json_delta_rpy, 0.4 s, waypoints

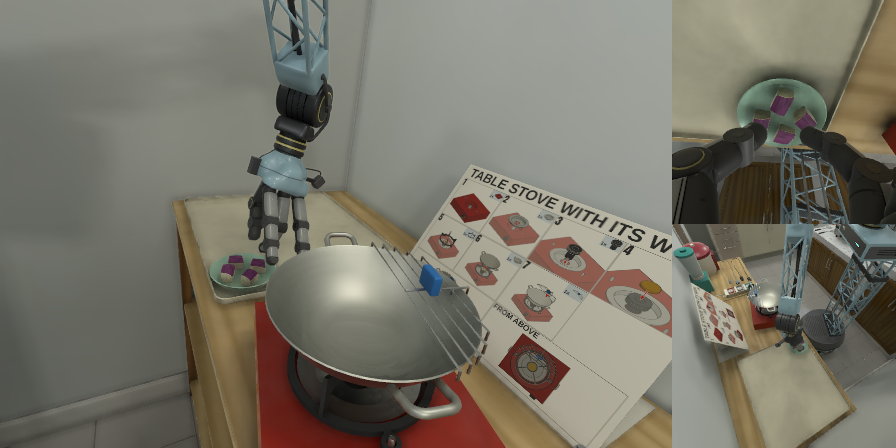R 512 508 90, -25 -15 -96, 43 -90 3, 33, tips 0 -30 176, 30 125 157, 0 27 178, -30 123 158. Base. Camera 558 -128 415, 15 90 -41, 99 -11 12

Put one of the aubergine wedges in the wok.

{"arm": {"position": {"x": 0.5, "y": 0.5, "z": -54.3}, "rotation": {"roll": -1.1, "pitch": 2.9, "yaw": 0.0}, "thumb": {"thumb_x": 0.0, "thumb_y": -0.1, "thumb_z": -0.1}, "index": {"index_x": 0.0, "index_y": -0.3, "index_z": -0.2}, "middle": {"middle_x": 0.0, "middle_y": 0.5, "middle_z": 0.2}, "ring": {"ring_x": 0.0, "ring_y": 2.0, "ring_z": -1.4}}, "base": {"forward": -0.1, "left": 0.0, "turn_left": 0.0}}
